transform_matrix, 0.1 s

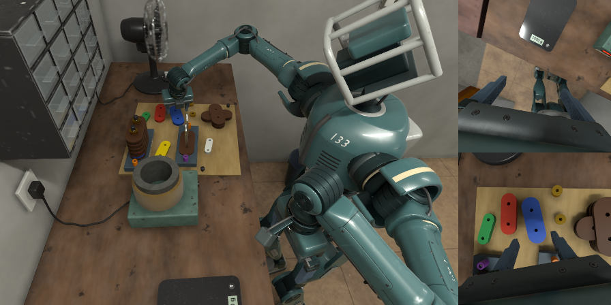R 432 -499 987, 0 -37 -93, -100 -1 0, 64. L 329 248 1178, 0 -1 -100, 0 -100 1, 110. Base. Camera 562 462 1747, -25 -64 -72, -95 30 6
right matrix: 0.011 -1.000 0.003 0.432 -0.929 -0.011 -0.369 -0.499 0.369 0.001 -0.929 0.987; gripper: 0.064
left matrix: 1.000 0.001 0.001 0.329 0.001 -1.000 -0.007 0.248 0.001 0.007 -1.000 1.178; gripper: 0.110
base: 0.000 0.000 0.000

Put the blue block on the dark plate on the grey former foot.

right matrix: 0.025 -1.000 0.014 0.431 -0.932 -0.029 -0.362 -0.509 0.362 -0.004 -0.932 0.960
